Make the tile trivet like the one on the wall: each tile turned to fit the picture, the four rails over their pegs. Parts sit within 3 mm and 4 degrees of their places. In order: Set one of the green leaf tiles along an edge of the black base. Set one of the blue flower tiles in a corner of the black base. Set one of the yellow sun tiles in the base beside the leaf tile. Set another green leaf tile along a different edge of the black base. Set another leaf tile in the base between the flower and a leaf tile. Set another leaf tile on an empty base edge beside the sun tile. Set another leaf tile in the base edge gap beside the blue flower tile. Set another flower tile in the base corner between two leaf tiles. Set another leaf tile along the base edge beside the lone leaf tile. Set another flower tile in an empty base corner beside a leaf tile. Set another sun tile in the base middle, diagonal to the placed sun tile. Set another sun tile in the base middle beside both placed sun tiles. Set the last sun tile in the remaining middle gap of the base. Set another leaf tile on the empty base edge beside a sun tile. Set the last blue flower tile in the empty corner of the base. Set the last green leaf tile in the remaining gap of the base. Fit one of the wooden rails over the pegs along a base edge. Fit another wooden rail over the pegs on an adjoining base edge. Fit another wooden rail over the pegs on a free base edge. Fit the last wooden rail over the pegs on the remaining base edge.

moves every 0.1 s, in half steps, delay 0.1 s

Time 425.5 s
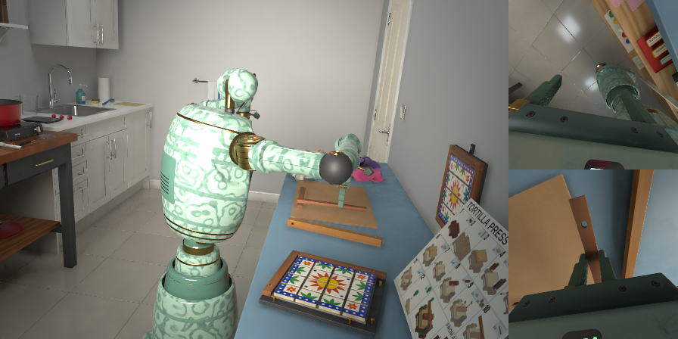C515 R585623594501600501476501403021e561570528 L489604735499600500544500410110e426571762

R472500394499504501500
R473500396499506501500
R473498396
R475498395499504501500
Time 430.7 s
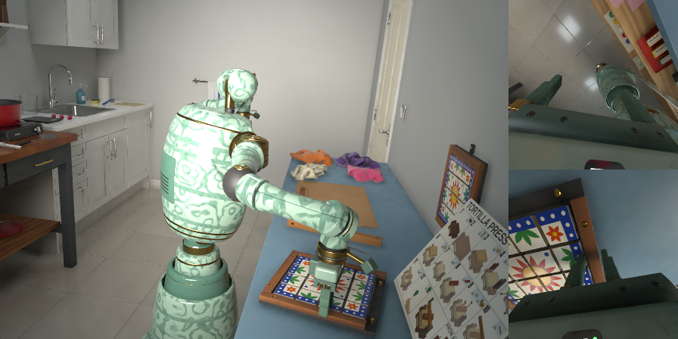C515 R550635453501600501462501407030e495578501 L489604735499600500544500410110e426571762

R505488514e493500501
R509496524e494508500
R508504520
R505510511
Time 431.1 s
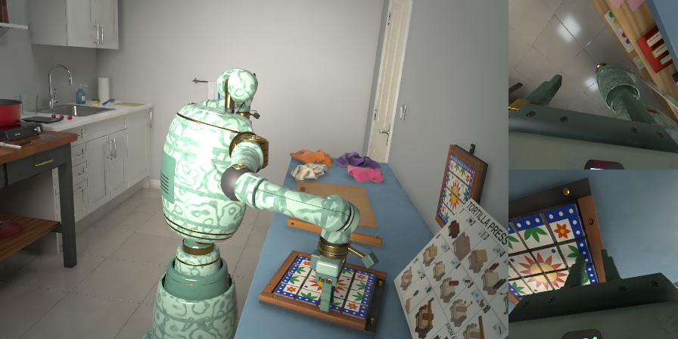C515 R551633456501600501462501407030e493578501 L489604735499600500544500410110e426571762

R503512506
R499512501
R500508500
hold
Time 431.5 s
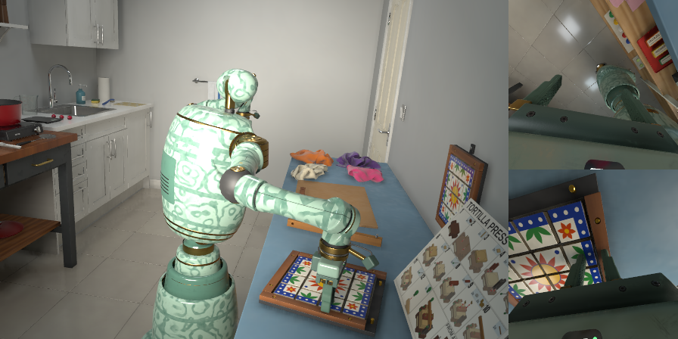C515 R551635457501600501462501407030e493579501 L489604735499600500544500410110e426571762

hold
R499492499
R500480500500498500506
R505472511500494500500
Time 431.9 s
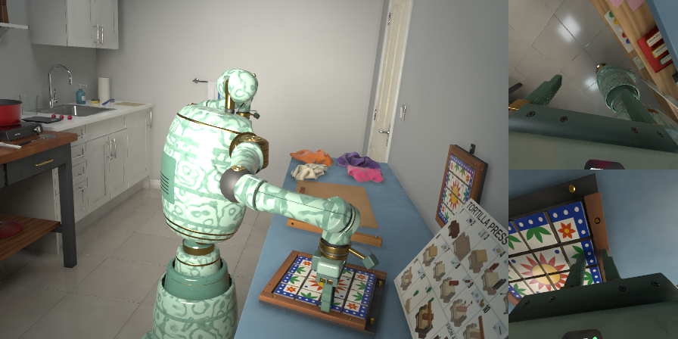C515 R551634457501600501462501407031e493579501 L489604735499600500544500410110e426571762

R511470526500490500500
R520474547500484500500
R529480566500478500500e490496501
R536484582500476500500e493502501
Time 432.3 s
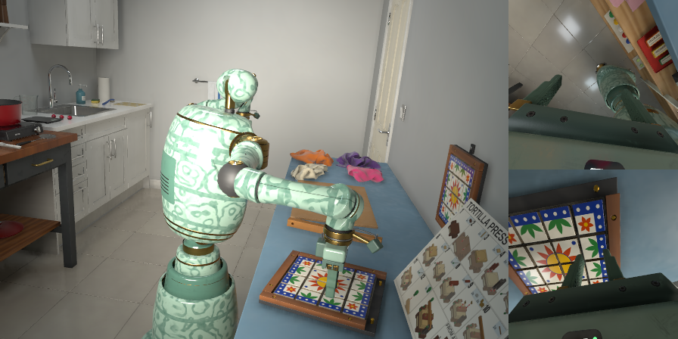C515 R556628467501600500474501403035e491576502 L489604735499600500544500410110e426571762

R538488593500478500500
R538492602501478501500
R538496604503476500500
R537498603501476499500e514510498
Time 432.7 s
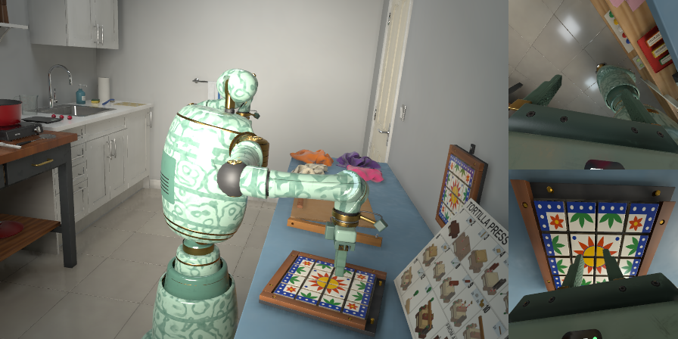C515 R563626486500600500489500401035e491575502 L489604735499600500544500410110e426571762

R534498606501476499500e524512496
R531498606501476501500e533508497
R528498606501476501500e535506497
R528498606501476499500e542506498
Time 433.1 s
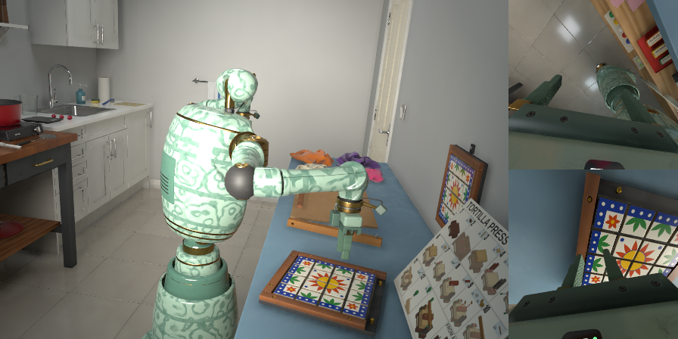C515 R570626509500600500507500400035e496577501 L489604735499600500544500410110e426571762

R525498605501476499500e552504500
R521498607503476500500e557504502
R518498607501476501500e565502505
R517498608500476500500e571502508
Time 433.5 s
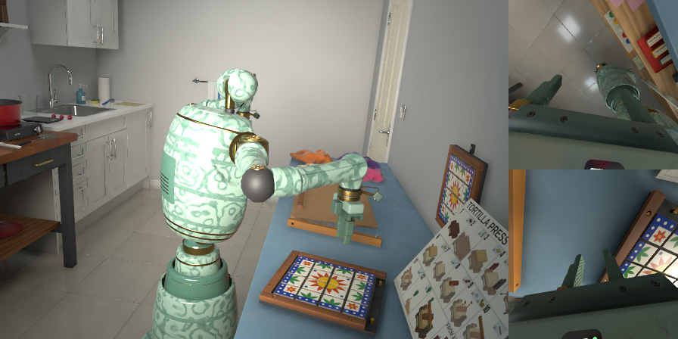C515 R575625535500600500528500404035e511578501 L489604735499600500544500410110e426571762

R514498608501478499500
R511498608503476500500
R510498609503476500500
R507498609501476501500
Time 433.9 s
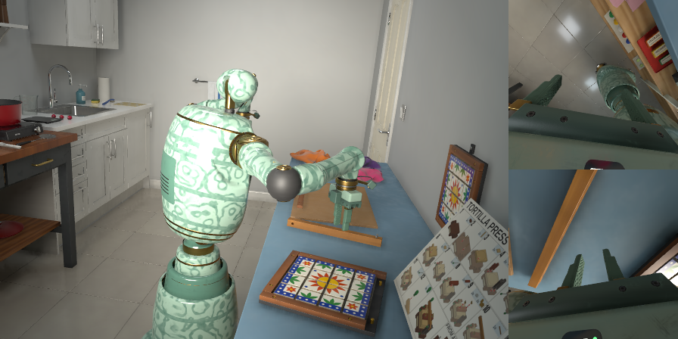C515 R577625556500600500543500410035e523577504 L489604735499600500544500410110e426571762

R504496609500476500500
R501496609501476499500
R498498609503478500500
R497498607503478500500e589486568
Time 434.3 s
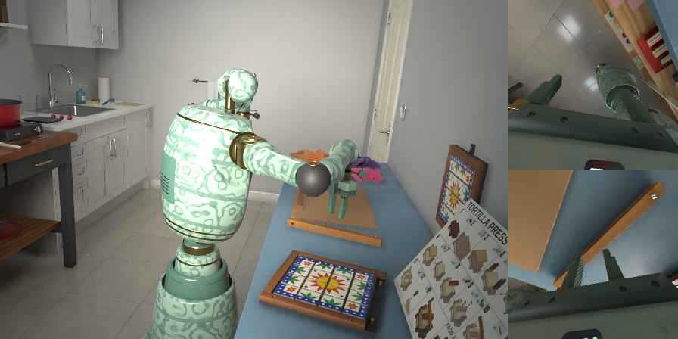C515 R578624579500600500558500419035e544575512 L489604735499600500544500410110e426571762

R495498609500476500500
R493496609500476500500
R488498610503476500500
R487498609503476500500
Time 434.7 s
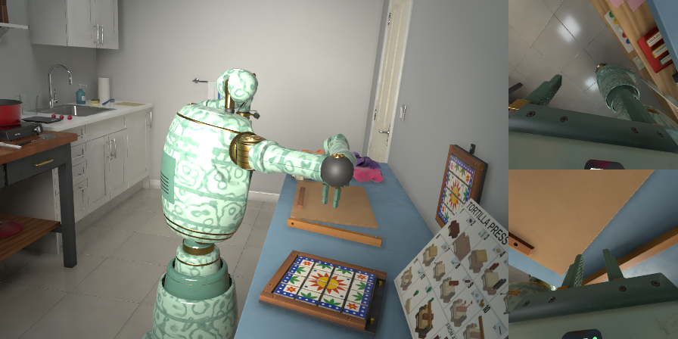C515 R575624606500600500573500432035e566572534 L489604735499600500544500410110e426571762

R486498607501476501500
R483496607503476500500
R480496607501478499500
R477498607501478499500e531488611
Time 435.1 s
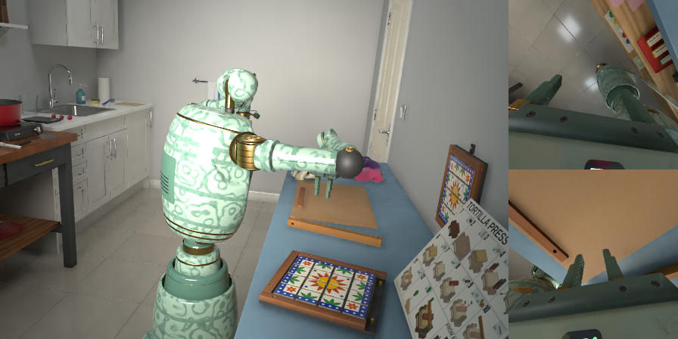C515 R572624627500600500583500444035e575572551 L489604735499600500544500410110e426571762

R476498608503476500500
R473496605501476501500
R473496602500476500500
R473498594501476499500
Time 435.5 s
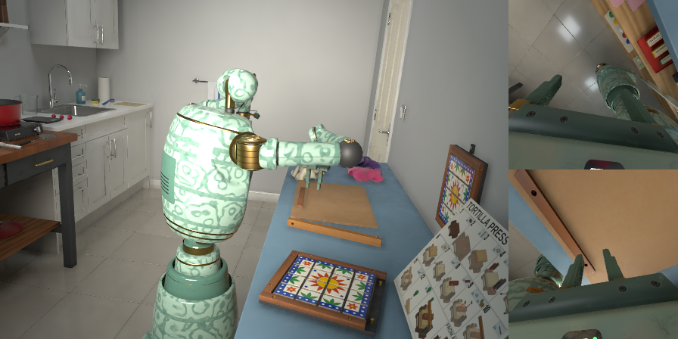C515 R565623652500600499593500462035e580569582 L489604735499600500544500410110e426571762

R475498581503476500500
R478498564503478500500
R484498550503480500500
R491498534501484499500
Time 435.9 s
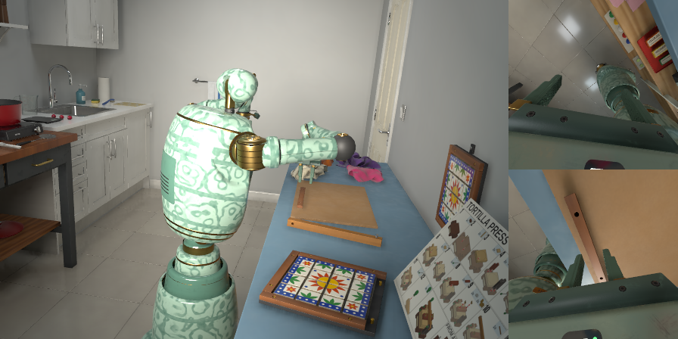C515 R560623666500600500597500477035e579568594 L489604735499600500544500410110e426571762

R494498520500490500500
R497498508
hold
R500500500501498499500
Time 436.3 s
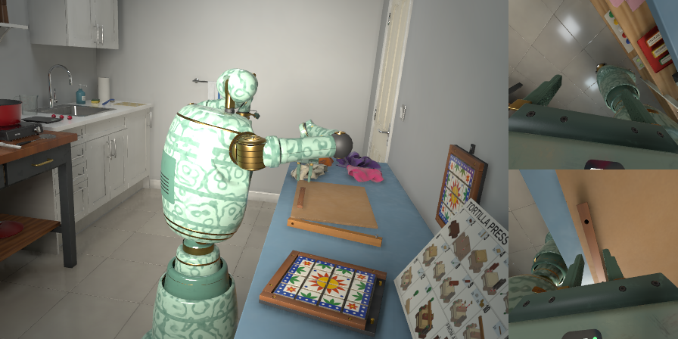C515 R559623670499600500598500483035e578568599 L489604735499600500544500410110e426571762

hold
R499498499
hold
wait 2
R499514496
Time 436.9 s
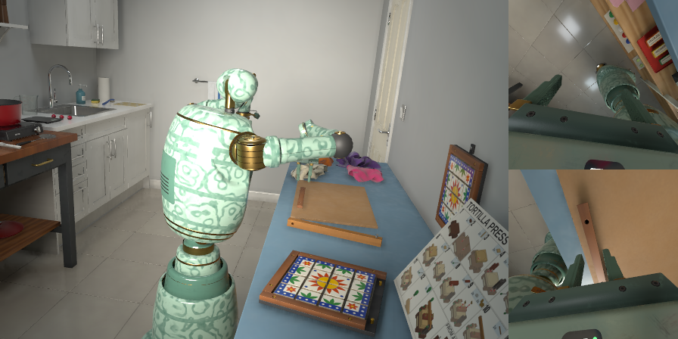C515 R559623670500600500599500484035e578568599 L489604735499600500544500410110e426571762

R497532494
R497544494
R497550497501500501500
R499546499
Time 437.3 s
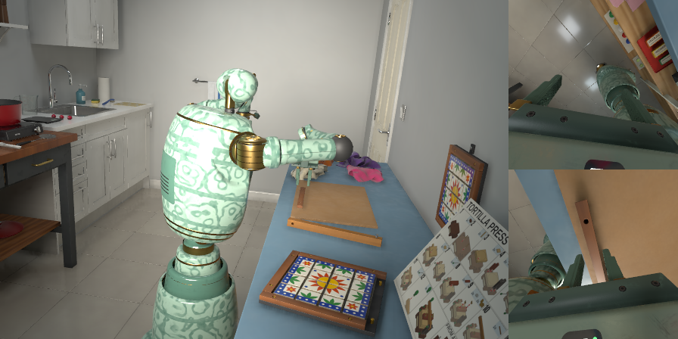C515 R559629669500600500599500484035e578571599 L489604735499600500544500410110e426571762

R499536499
R499522499
R499510499
hold
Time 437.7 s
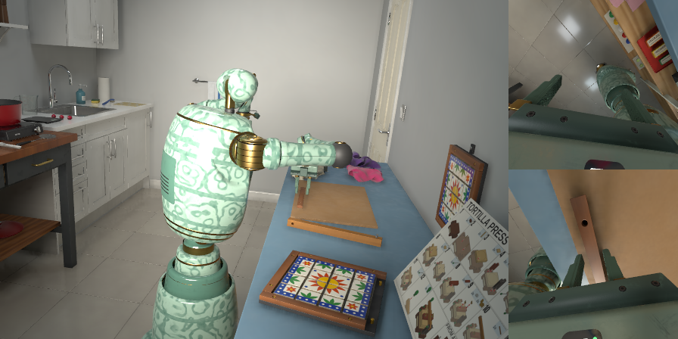C515 R559637669499600501599501483035e578577598 L489604735499600500544500410110e426571762

R500500500
R500500500500500500479
hold
hold
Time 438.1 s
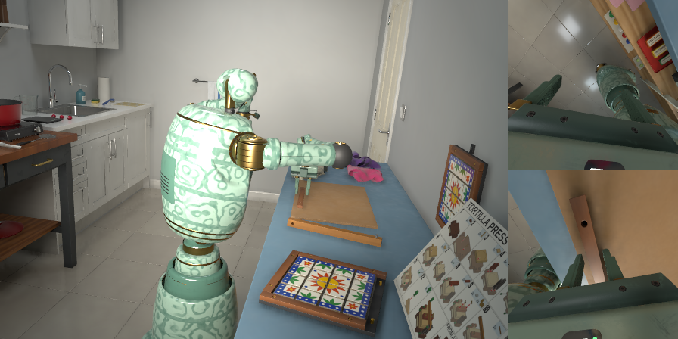C515 R559638669500600501599501483027e578577598 L489604735499600500544500410110e426571762

hold
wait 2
R499486499500500500490
R500472497
R502460493500508500500
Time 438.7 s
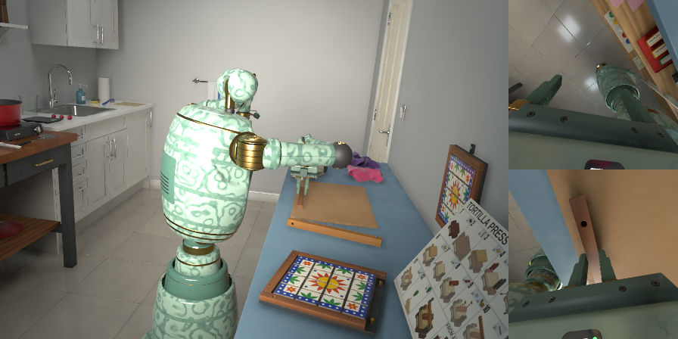C515 R559636669499600501599501483021e578575598 L489604735499600500544500410110e426571762

R505452485500516500500
R508456471500526500500
R513462458500534500500
R514472445500536500500
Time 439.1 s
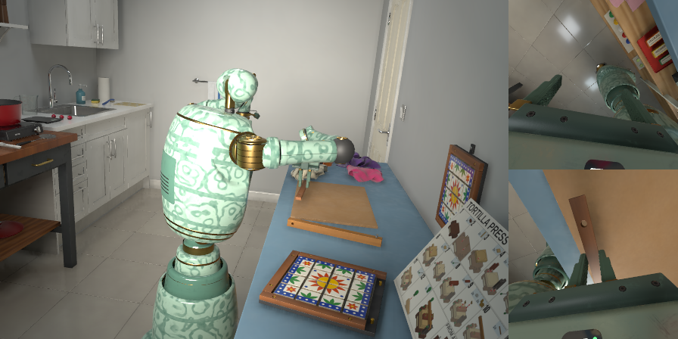C515 R560628665500600501596501472021e579571594 L489604735499600500544500410110e426571762

R516480438499536501500e506502439
R519488435497538500500
R517496437499538499500
R516498435500536500500
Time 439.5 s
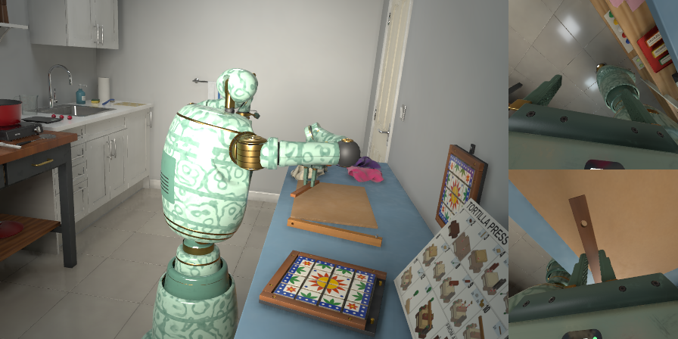C515 R564623652500600501584501446021e580571581 L489604735499600500545500410110e426571762

R515498434499536501500
R513500435499536501500
R515500437500536500500
R515500434500538500500
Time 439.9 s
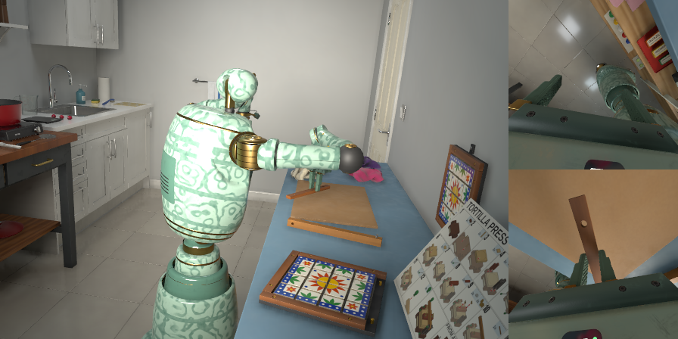C515 R567623638500600501566501425021e580573566 L489604735499600500544500410110e426571762

R515498434499536501500
R513498435499536501500
R512500437499536499500
R510500435499536499500
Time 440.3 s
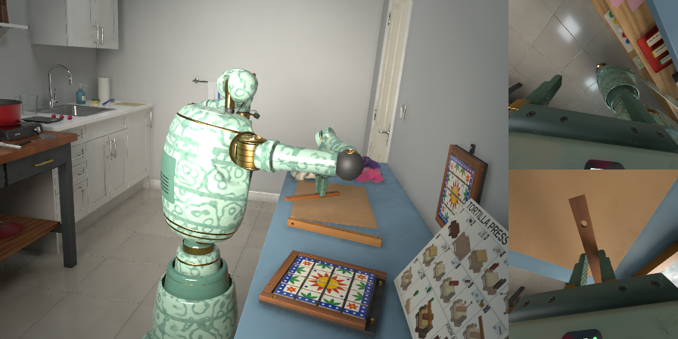C515 R571623622500600501539501408021e574574547 L489604735499600500544500410110e426571762

R512498434499536501500
R512498434499538501500
R510498435500538500500
R508498435500536500500
